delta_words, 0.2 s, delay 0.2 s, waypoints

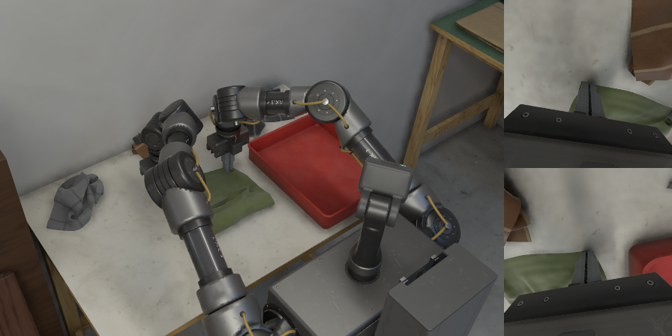R -28 1199 1264, 0 100 1, 80 0 60, 2. L -194 1199 1162, -1 100 1, 80 0 60, 2. Base. Camera 1212, 2 69 72, 100 -3 0

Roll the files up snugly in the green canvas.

R left 1 down 4 near 1 tipaway 0 close 2 L right 2 down 4 away 2 tipaway 0 close 2 B500500500
